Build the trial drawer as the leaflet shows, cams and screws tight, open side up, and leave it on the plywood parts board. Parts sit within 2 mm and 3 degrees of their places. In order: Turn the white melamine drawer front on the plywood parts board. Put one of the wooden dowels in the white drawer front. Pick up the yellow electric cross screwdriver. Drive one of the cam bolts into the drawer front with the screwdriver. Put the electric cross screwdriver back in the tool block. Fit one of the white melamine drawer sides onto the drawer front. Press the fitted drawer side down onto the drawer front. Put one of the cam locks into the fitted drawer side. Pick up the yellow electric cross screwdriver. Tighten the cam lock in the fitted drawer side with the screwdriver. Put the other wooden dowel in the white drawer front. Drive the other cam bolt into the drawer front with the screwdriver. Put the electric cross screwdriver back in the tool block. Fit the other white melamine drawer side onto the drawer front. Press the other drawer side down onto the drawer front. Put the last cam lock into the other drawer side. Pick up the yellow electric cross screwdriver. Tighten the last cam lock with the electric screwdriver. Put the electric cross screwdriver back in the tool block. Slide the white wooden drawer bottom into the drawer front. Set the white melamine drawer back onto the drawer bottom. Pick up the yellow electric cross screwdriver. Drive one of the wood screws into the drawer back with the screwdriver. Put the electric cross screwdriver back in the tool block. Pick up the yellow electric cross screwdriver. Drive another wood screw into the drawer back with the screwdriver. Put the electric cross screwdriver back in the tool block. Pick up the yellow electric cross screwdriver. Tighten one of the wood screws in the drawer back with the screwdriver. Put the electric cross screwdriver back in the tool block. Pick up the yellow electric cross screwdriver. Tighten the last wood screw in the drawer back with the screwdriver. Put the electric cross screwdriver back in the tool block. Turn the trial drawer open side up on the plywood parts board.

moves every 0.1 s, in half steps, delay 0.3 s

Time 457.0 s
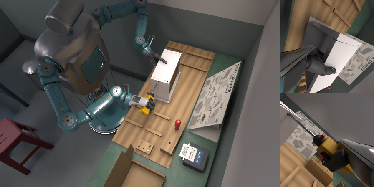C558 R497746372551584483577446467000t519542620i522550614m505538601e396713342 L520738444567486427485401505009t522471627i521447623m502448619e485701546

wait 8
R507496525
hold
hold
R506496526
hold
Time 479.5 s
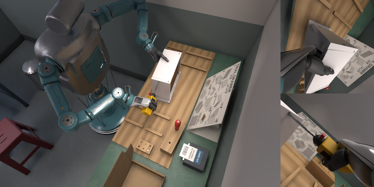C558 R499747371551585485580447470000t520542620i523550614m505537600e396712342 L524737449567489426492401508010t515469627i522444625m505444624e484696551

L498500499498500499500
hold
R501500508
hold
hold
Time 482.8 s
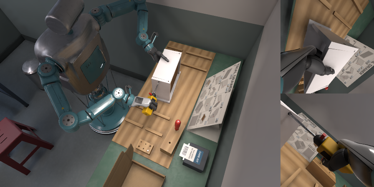C558 R500747372552584486579446470000t520542620i522550614m505537600e397712342 L524737448568489427491401507010t516469627i522444625m505445623e484696550

hold
hold
hold
hold
hold
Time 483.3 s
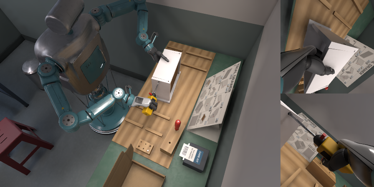C558 R500747372552584486579446470000t520542620i522550614m505537600e397712343 L524737448568489427491401507010t516469627i522444625m505445623e484696550

hold
hold
hold
hold
hold
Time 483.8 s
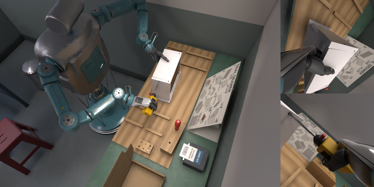C558 R500747372552584486579446470000t520542620i522550614m505537600e397712343 L524737448568489427491401507010t516469627i522444625m505445623e484696550

hold
hold
hold
hold
hold
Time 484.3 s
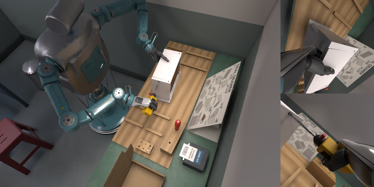C558 R500747372552584486579446470000t520542620i522550614m505537600e397712343 L524737448568489427491401507010t516469627i522444625m505445623e484696550

hold
hold
hold
hold
hold
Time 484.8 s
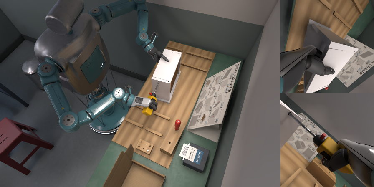C558 R500747372552584486579446470000t520542620i522550614m505537600e397712343 L524737448568489427491401507010t516469627i522444625m505445623e484696550

hold
hold
hold
hold
hold
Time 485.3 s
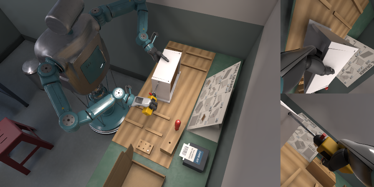C558 R500747372552584486579446470000t520542620i522550614m505537600e397712343 L524737448568489427491401507010t516469627i522444625m505445623e484696550

hold
hold
hold
hold
hold
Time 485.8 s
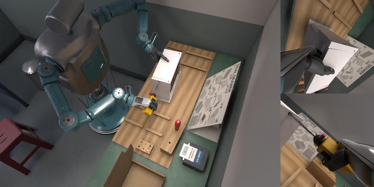C558 R500747372552584486579446470000t520542620i522550614m505537600e397712343 L524737448568489427491401507010t516469627i522444625m505445623e484696550

hold
hold
hold
hold
hold
